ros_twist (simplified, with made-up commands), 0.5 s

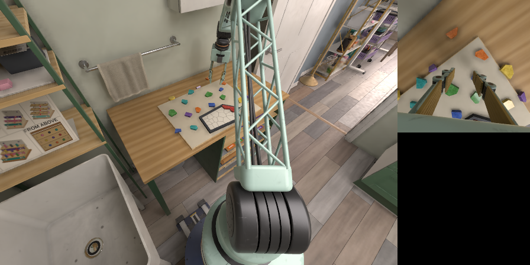R 818 -583 85, 6 3 -100, -71 -70 -7, 61. Base. Camera 41 164 784, 50 -38 -77, -60 -80 0

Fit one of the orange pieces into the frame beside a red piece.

twist: {linear: {x: 0.197, y: -0.084, z: -0.017}, angular: {x: -0.13, y: -0.12, z: 1.51}}
gripper: {position: 0.061}
cmd_vel: {linear: {x: 0.000, y: 0.000}, angular: {z: 0.000}}
